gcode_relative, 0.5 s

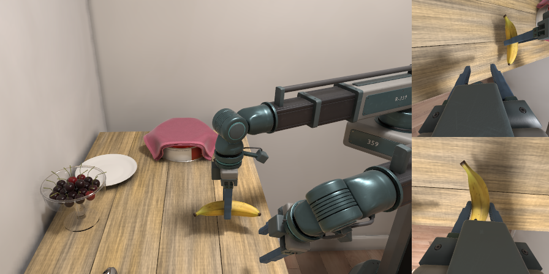R 604 -399 926, 0 0 -100, -72 -69 0, 39. L 683 -232 969, -15 -55 -82, -67 -55 49, 48. Camera 1157 42 1499, -65 -61 -46, -68 73 0

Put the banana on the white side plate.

T1 G91 G1 X2.9 Y-29.7 Z-0.3 A-0.9 B-0.8 C5.3 S36.1
T2 G91 G1 X-5.5 Y-7.4 Z-0.1 A-0.3 B-1.7 C-2.5 S47.6
